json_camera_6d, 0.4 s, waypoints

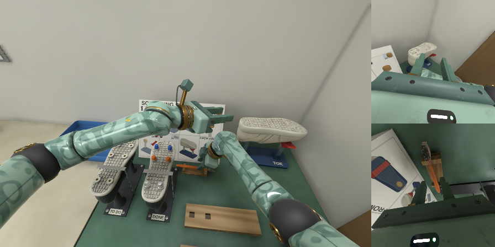R 66 186 716, -39 57 72, -16 73 -67, 34. L 117 -29 477, 90 -9 43, 41 49 -77, 40. Base. Head 8 39. Camera 1460, 0 -78 -63
{"right": {"position": [0.066, 0.186, 0.716], "rotation": [0.906, 0.376, 0.194, -0.159, 0.727, -0.667], "gripper": 0.034}, "left": {"position": [0.117, -0.029, 0.477], "rotation": [0.142, -0.867, -0.477, 0.412, 0.490, -0.768], "gripper": 0.040}, "base": [0.000, 0.000, 0.000], "head": [0.138, 0.682]}

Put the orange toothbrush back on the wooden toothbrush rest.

{"right": {"position": [0.066, 0.156, 0.691], "rotation": [0.910, 0.370, 0.186, -0.160, 0.729, -0.666], "gripper": 0.034}, "left": {"position": [0.117, -0.060, 0.454], "rotation": [0.142, -0.868, -0.476, 0.414, 0.489, -0.768], "gripper": 0.040}, "base": [0.000, 0.000, 0.000], "head": [0.129, 0.682]}
